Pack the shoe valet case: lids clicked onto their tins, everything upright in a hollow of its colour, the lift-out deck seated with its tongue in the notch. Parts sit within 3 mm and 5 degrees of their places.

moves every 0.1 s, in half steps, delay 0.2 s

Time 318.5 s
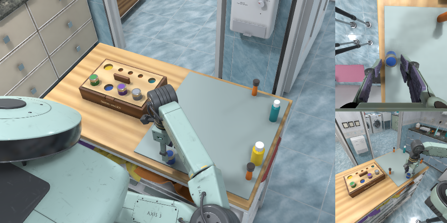C549 R485732410500600500546500589047e514685325

hold
hold
R500500500
hold
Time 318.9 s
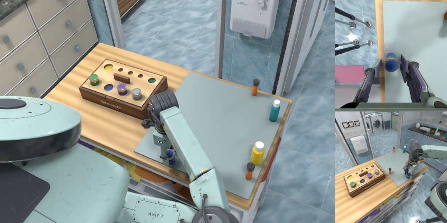C549 R485735410500600500546500589047e514686325

R500500500500500500460
R500500500500500500460
R500500500500500500460
R500500500500500500460
R500500500500500500464
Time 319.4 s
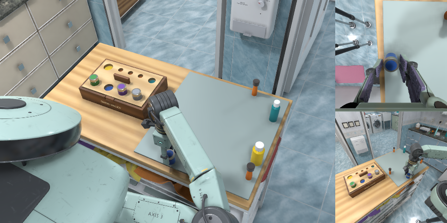C549 R485735410500600500546500589036e514686325

hold
hold
hold
R493490509
R482478522
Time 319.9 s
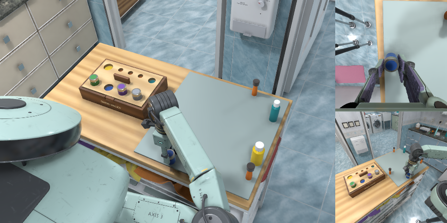C549 R485735410500600500546500589034e514686325

R463466548
R447458570
R435454586
R432456590e506458626
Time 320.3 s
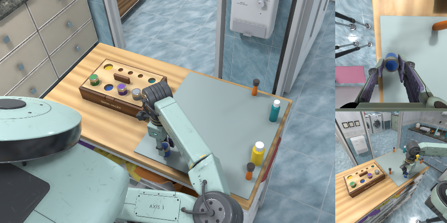C549 R478728419500600500546500589034e517678339

R428456595e501472637
R430458592e490478630
R428458593e485492637
R430460592e472488628
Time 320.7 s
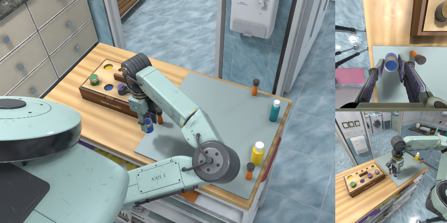C549 R463719439500600499546500589034e516670367

R428462595e461488623
R428462595e453496622
R430468594e446496613
R428474597
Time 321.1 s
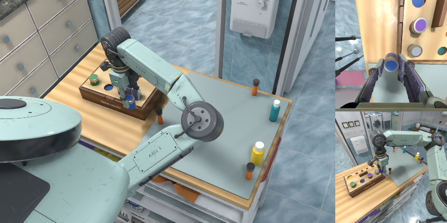C549 R448710459500600499546501589034e508668395

R426484597
R428496595
R442518579
R458536559
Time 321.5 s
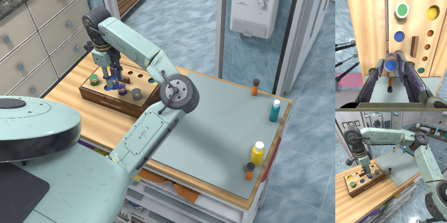C549 R432707479500600499546501589034e493666416

R478538535
R492532515
R500520504
hold
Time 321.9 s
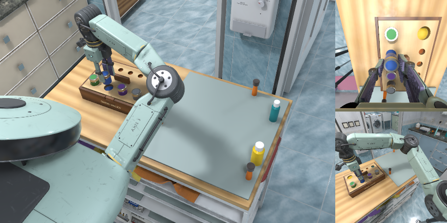C549 R426714488500600500546500589034e487669423

hold
hold
R500514498
R500526496
R500530496
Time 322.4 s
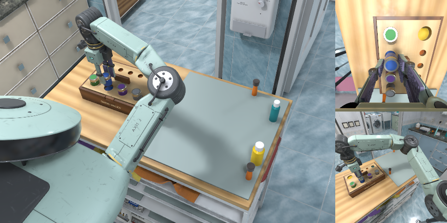C549 R426715488500600500546500589034e488670423

R500524498
R500520500
R500514500
R500510500
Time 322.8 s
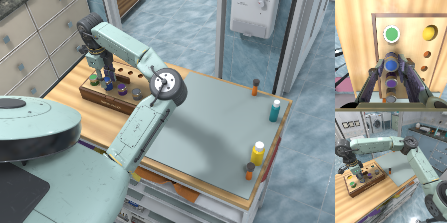C549 R426721487500600500546500589034e489672424

R500506500
hold
hold
hold
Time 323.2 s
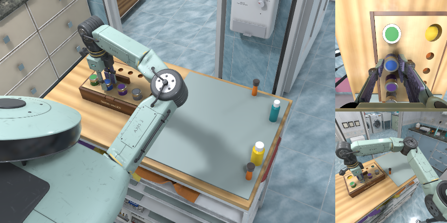C549 R426723487500600500546500589034e489673424

R500500500500498500515
hold
hold
hold
hold
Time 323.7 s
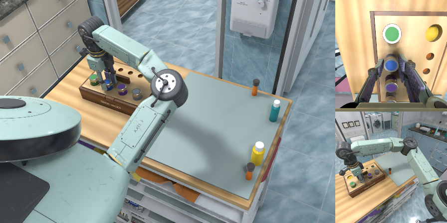C549 R426723487500600500546500589043e489673424

hold
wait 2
R502482500
R508460495
R532444480
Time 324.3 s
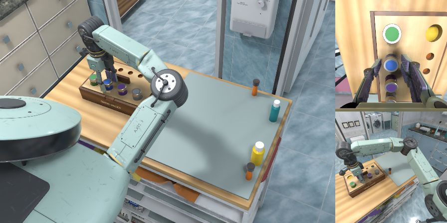C549 R426722487500600500546500589049e489672424

R562438461
R590450444
R605470434
R613488431
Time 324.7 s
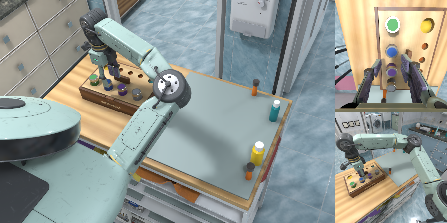C549 R435711481500600501546500589050e496668413

R615496429
R613500429
R617500429
R617500429
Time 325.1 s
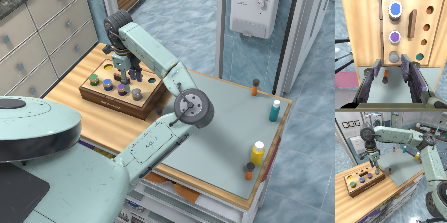C549 R459708467500600501546499589050e511671392

R615500429
R617502427e520506389
R615502427e510500390
R617500427e502498395
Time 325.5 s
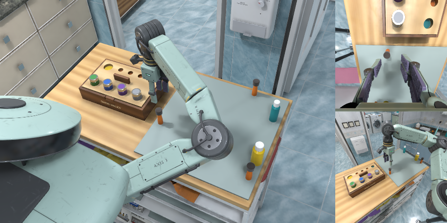C549 R483708452500600501545499589050e518675370

R615500429e493492402
R617500429e490498413
R613500429e492510426
R615502429e484496429
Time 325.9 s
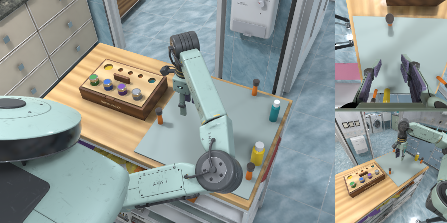C549 R507708436500600500546500589050e517675348

R615502429e483494439
R615502429e489506453
R611506431e494512464
R606510436e487492471
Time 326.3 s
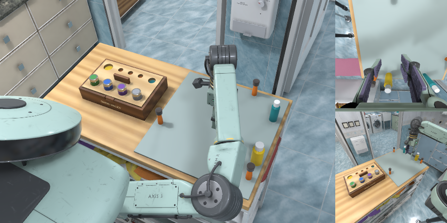C549 R532708421500600500545500589050e515676335

R594510443e487490477
R564510461500502498500
R540512477
R517510492
